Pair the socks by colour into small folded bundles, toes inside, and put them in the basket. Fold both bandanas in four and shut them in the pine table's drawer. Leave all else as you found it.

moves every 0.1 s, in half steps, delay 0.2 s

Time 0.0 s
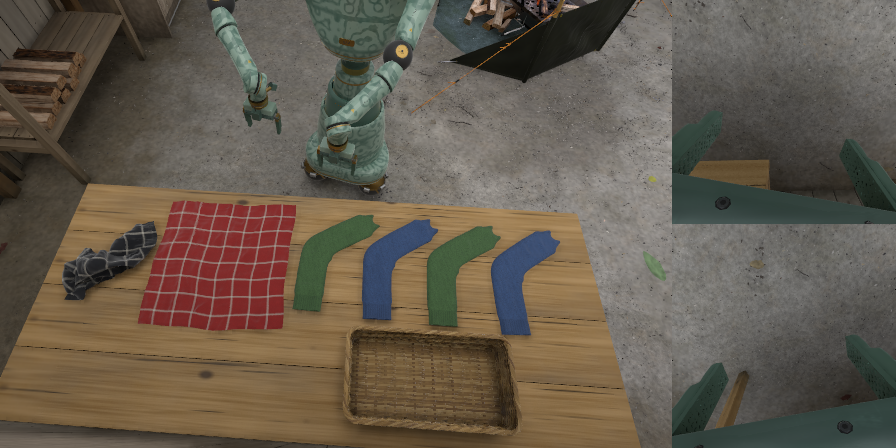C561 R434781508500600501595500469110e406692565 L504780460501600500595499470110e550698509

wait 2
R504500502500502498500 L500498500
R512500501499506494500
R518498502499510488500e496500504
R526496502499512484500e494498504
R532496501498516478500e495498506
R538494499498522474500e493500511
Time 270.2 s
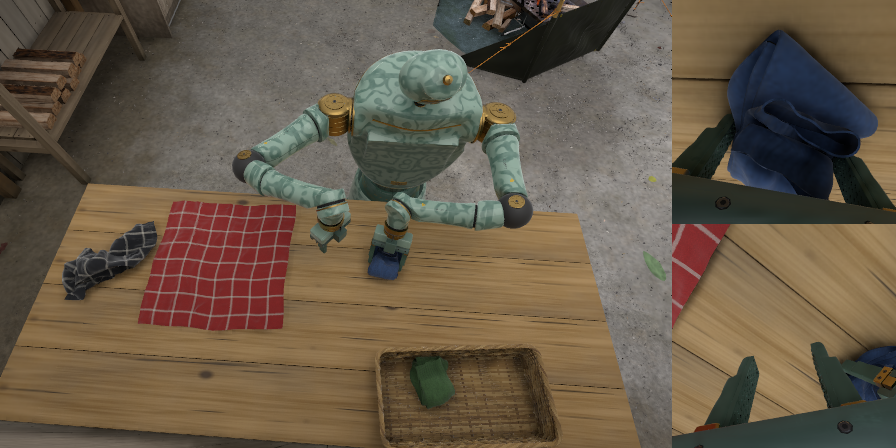C561 R499750371499600500568500573050e443713411 L542779366487591460596500471084e619713378

hold
L500502498500500500491
hold
hold
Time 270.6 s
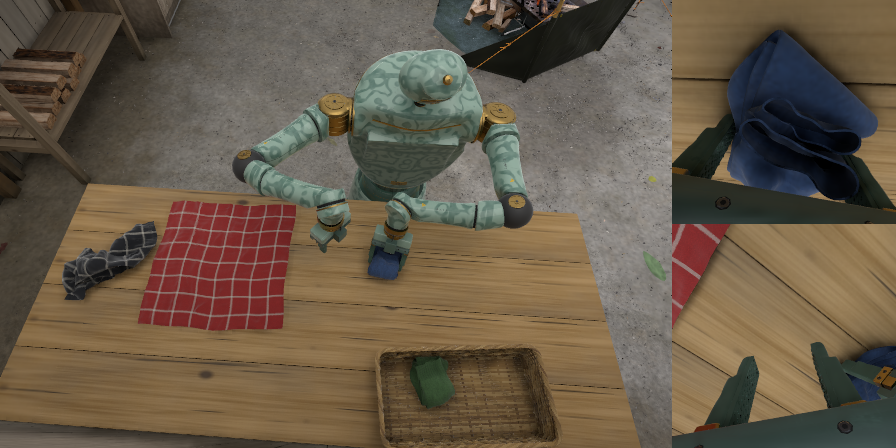C561 R499750371499600500568500573050e443713411 L542779366487591460596500471076e619713378

hold
L500502498500500500492
hold
L500502498500500500497
hold
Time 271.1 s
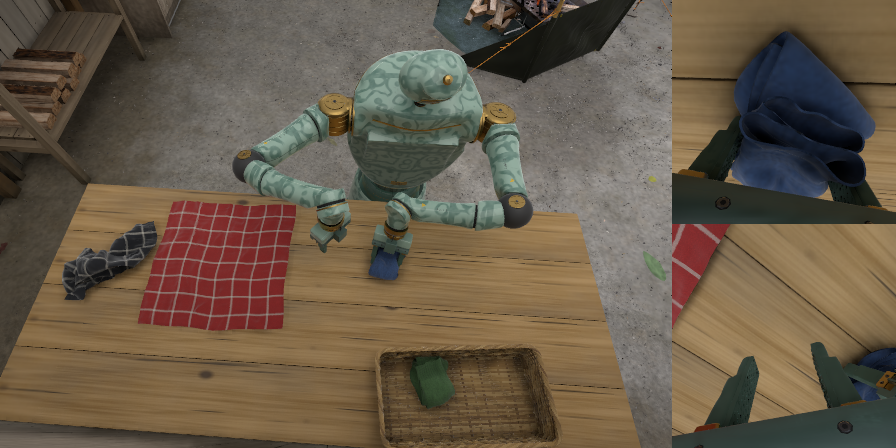C561 R499750371499600500568500573050e443713411 L542779366487591460596500471068e619713378

L500500498498500500493
hold
hold
hold
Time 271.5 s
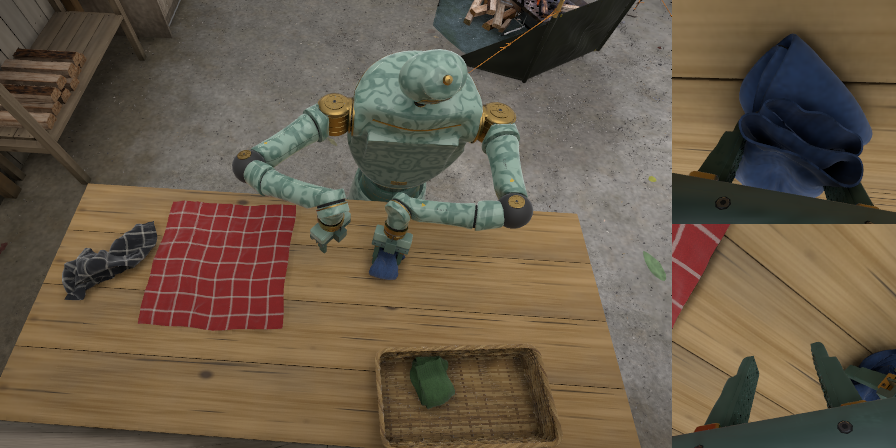C561 R499750371499600500568500573050e443713411 L542779366488591460596500471058e619713378

L500502500500500500500
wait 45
L500500500500500500490
hold
hold
hold
L500500500500500500492
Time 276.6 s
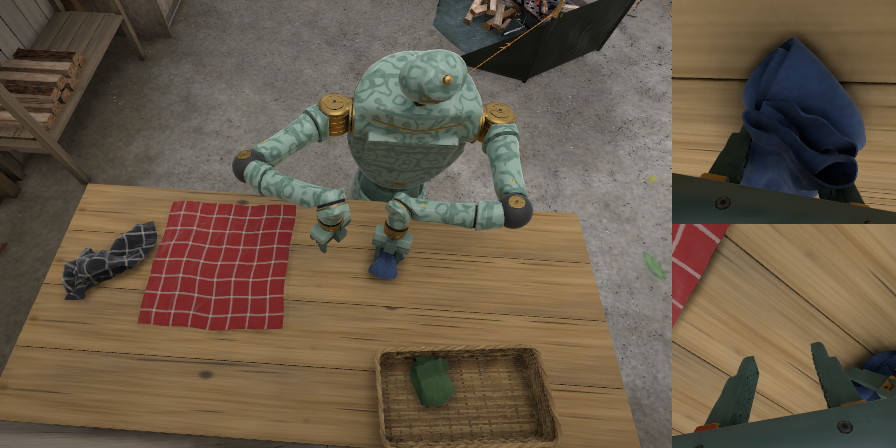C561 R499750371499600500568500573050e443713411 L542779366487591460596500470049e619713378

hold
hold
hold
L500500500500500500491
hold
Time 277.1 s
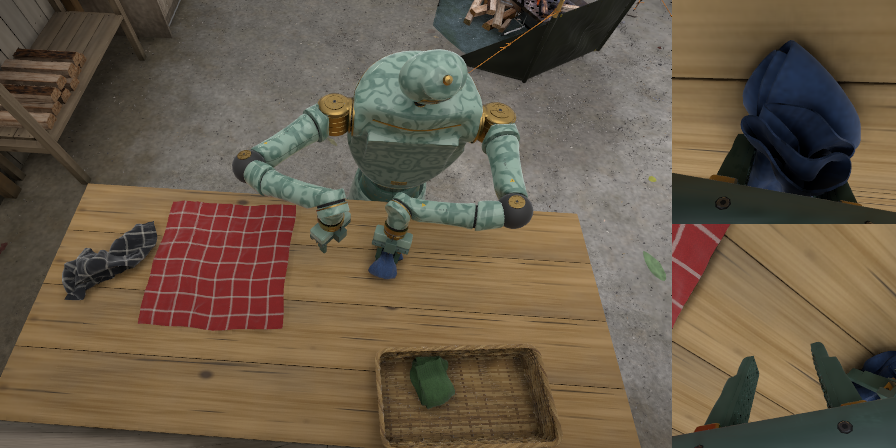C561 R499750371499600500568500573050e443713411 L542779366487591460596500470041e619713378

hold
hold
L502500500500500500491
hold
L500500500
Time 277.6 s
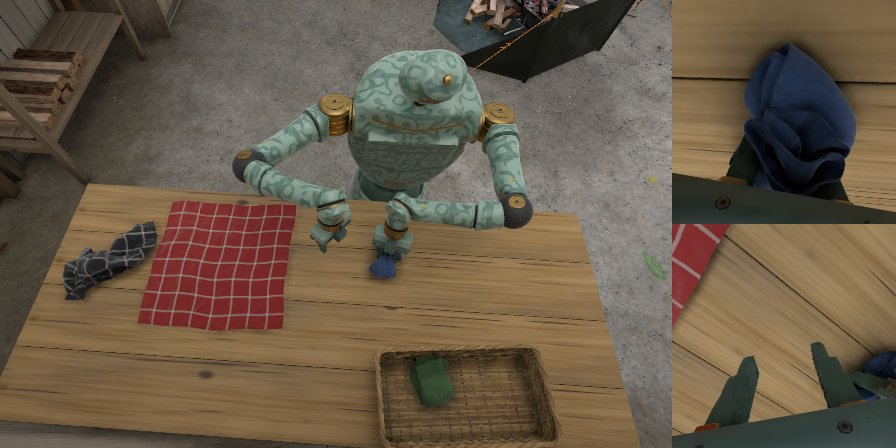C561 R499750371499600500568500573050e443713411 L542779366487591460596500470032e619713378

hold
hold
hold
L500500500500500500497
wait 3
L502498500
L502494500
L502486500500498500500
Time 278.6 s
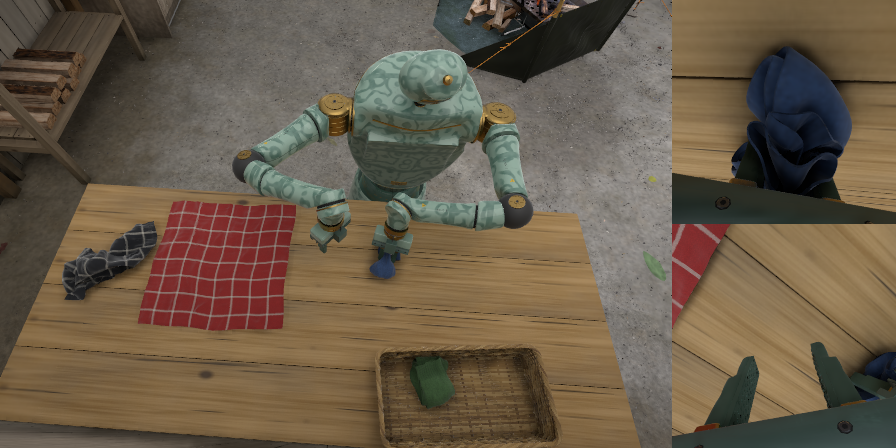C561 R499750371499600500568500573050e443713411 L542779365487591460596500471024e619713378

L502476498
L502468498
L502462498
L504456499498498500500e504478503
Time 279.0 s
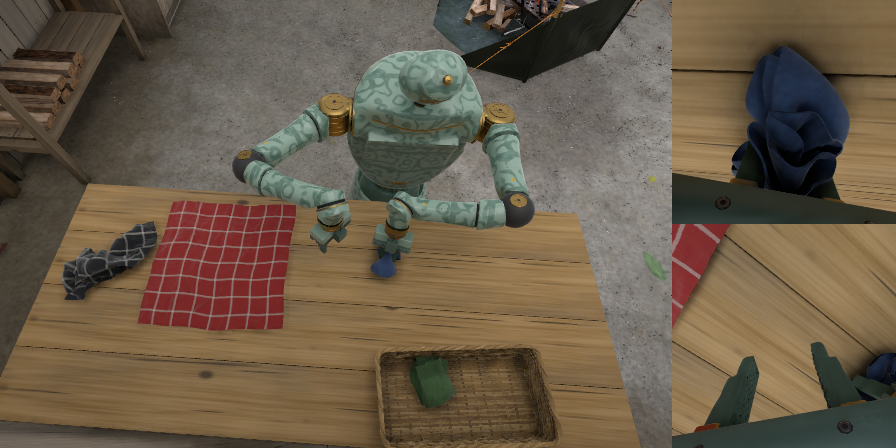C561 R499750371499600500568500573050e443713411 L542777365488591460596500471023e619711378

L505450497
L503458496
hold
L500494500
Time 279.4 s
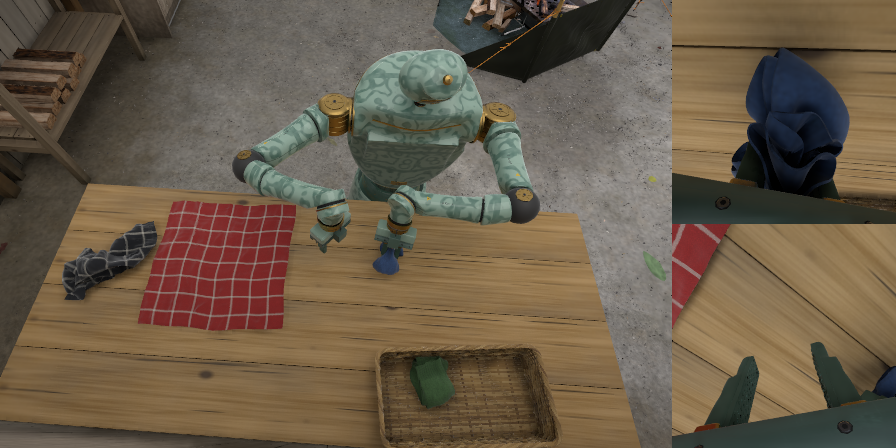C561 R499750371499600500568500573050e443713411 L543767364488590459596500472023e621705379

hold
L502498502
hold
hold
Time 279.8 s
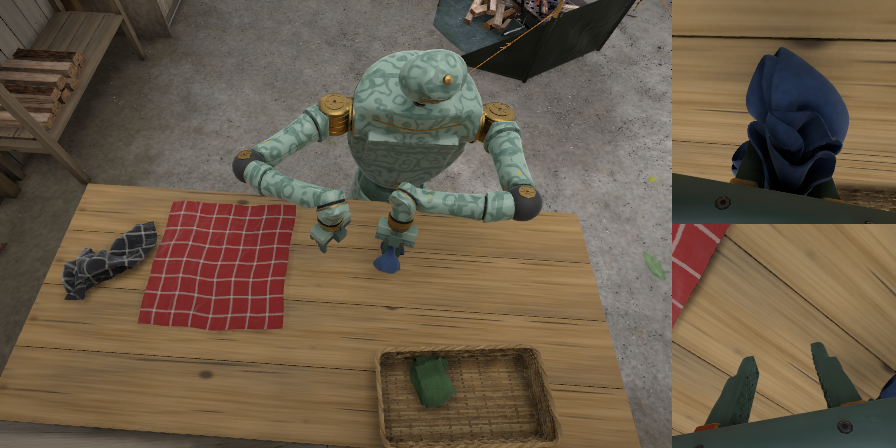C561 R499750371499600500568500573050e443713411 L543765364488590459596500472023e621704379

L514474480500498500500
L527450460498496500500
L535440451498494502500
L533444449496494501500
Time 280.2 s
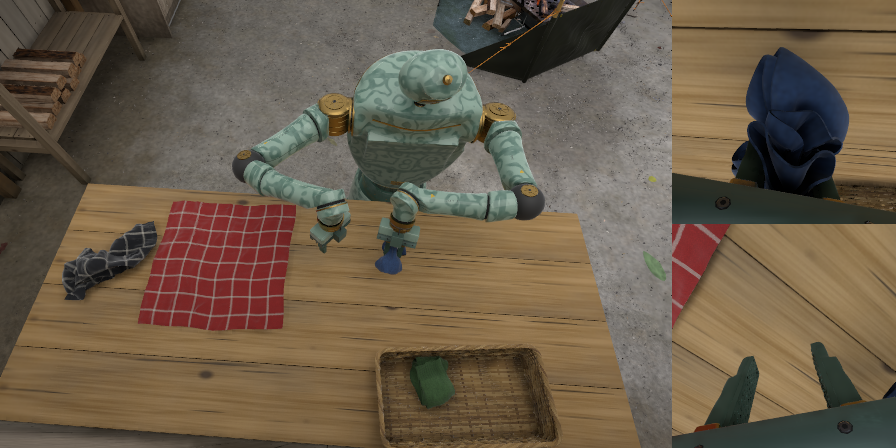C561 R499750371500600500568500573050e443713411 L546760360489590459596500474023e624702379

L533450447496496501500
L536454443496496501500
L538464444496494501500
L538472442496494501500
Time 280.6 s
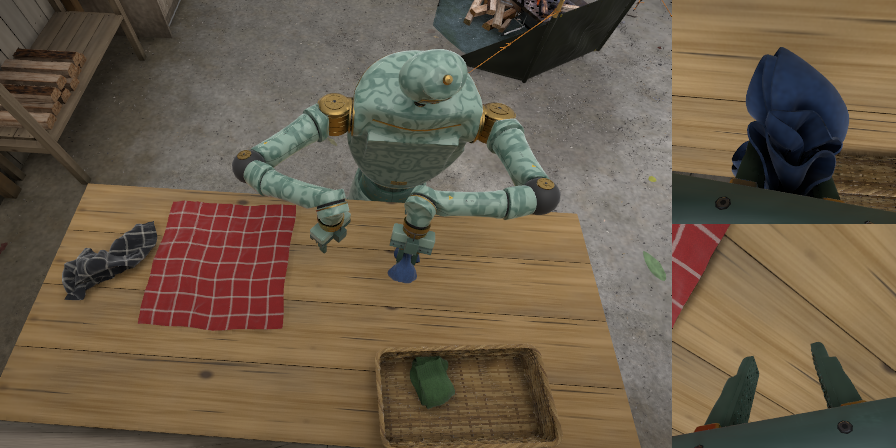C561 R499750371500600500568500573050e443713411 L552751350489589456597500476023e629699380

L541480438494496501500
L544486434494494501500
L546488431494494501500
L547488427492494501500
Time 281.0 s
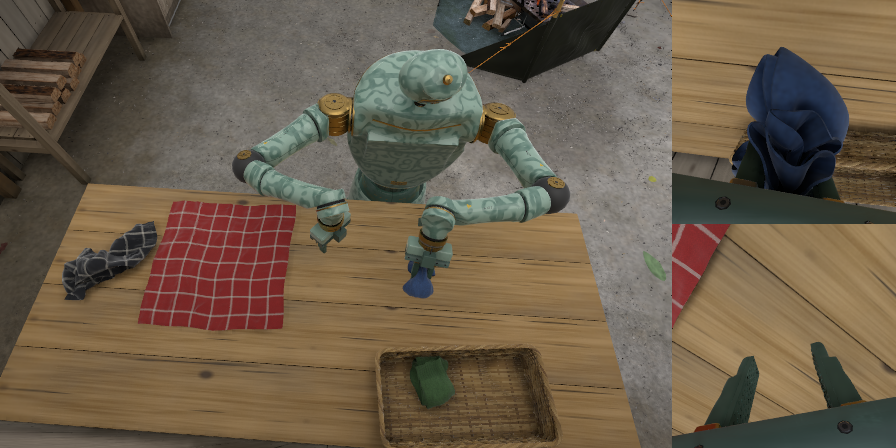C561 R499750371500600500568500573050e443713411 L560746337490588453598500480023e635699381

L547488427492494501500
L549490425492494501500
L547492427494494501500
L545494428492494501500
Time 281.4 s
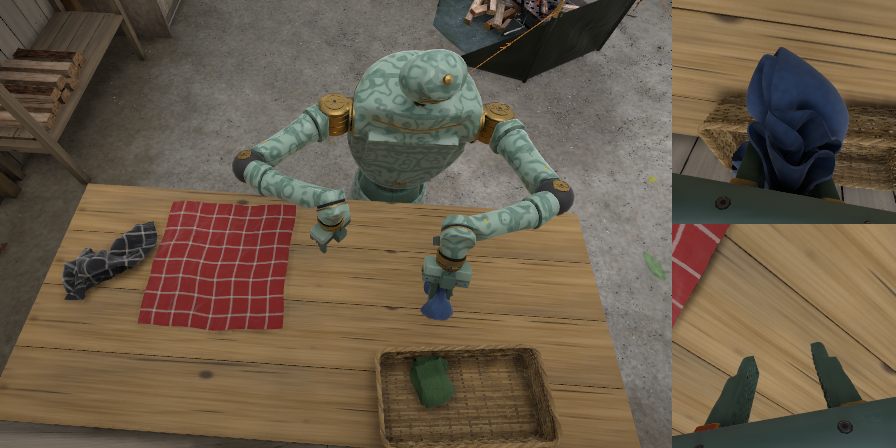C561 R499750371499600500568500573050e443713411 L570744322492585449599500484023e640702381

L540494432492494501500
L535496435491494503500
L531498436494494501500
L529502438494496501500
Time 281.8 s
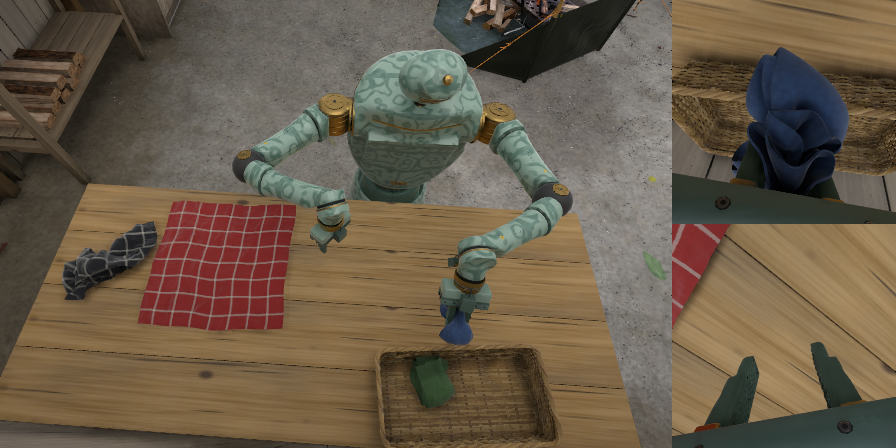C561 R499750371499600500568500573050e443713411 L579743307493583444599500488023e640705381

L525506437494496501500
L523512439494496501500
L520518443494496501500
L517520448494496501500
